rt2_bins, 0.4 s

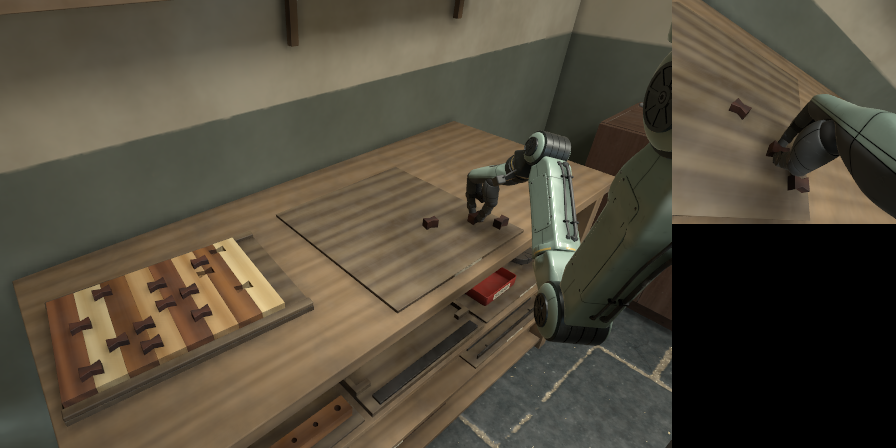R 444 -376 56, 5 -2 -100, 90 -42 5, 0, tips 19 41 149, 21 69 151, 8 52 83, -13 48 74. Base. Camera 89 557 649, 56 -61 -56, -74 -67 0

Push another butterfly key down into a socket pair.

0 155 174 155 127 129 129 255 128 128 128 128 128 128 128 129 126 128 128 126 128 128 128
